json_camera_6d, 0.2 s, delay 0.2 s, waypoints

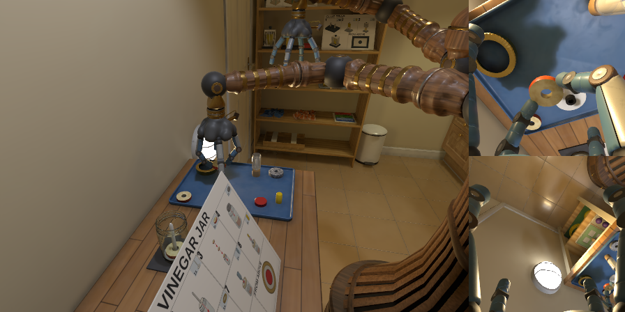R 277 -434 1206, 2 87 49, -50 44 -75, 195, tips 0 -110 179, 109 0 179, 0 109 179, -109 0 179. L -56 23 953, 2 87 50, 99 -9 11, 44, tips 0 31 177, 117 0 177, 1 -33 178, -120 0 176. Base. Camera 586, -2 -87 -50
{"right": {"position": [0.277, -0.434, 1.206], "rotation": [0.868, 0.230, -0.440, -0.496, 0.437, -0.751], "gripper": 0.195, "thumb": [0.000, -0.110, 0.179], "index": [0.109, 0.000, 0.179], "middle": [0.000, 0.109, 0.179], "ring": [-0.109, 0.000, 0.179]}, "left": {"position": [-0.056, 0.023, 0.953], "rotation": [-0.141, -0.493, 0.859, 0.990, -0.091, 0.111], "gripper": 0.044, "thumb": [0.000, 0.031, 0.177], "index": [0.117, 0.000, 0.177], "middle": [0.001, -0.033, 0.178], "ring": [-0.120, 0.000, 0.176]}, "base": [0.000, 0.000, 0.000]}

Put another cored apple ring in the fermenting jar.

{"right": {"position": [0.277, -0.434, 1.207], "rotation": [0.868, 0.231, -0.439, -0.496, 0.438, -0.750], "gripper": 0.195, "thumb": [0.000, -0.110, 0.179], "index": [0.109, 0.000, 0.179], "middle": [0.000, 0.109, 0.179], "ring": [-0.109, 0.000, 0.179]}, "left": {"position": [-0.087, 0.039, 0.862], "rotation": [-0.118, -0.488, 0.865, 0.993, -0.073, 0.094], "gripper": 0.030, "thumb": [0.000, 0.007, 0.164], "index": [0.116, 0.000, 0.177], "middle": [-0.001, 0.002, 0.158], "ring": [-0.120, 0.000, 0.176]}, "base": [0.000, -0.001, -0.001]}
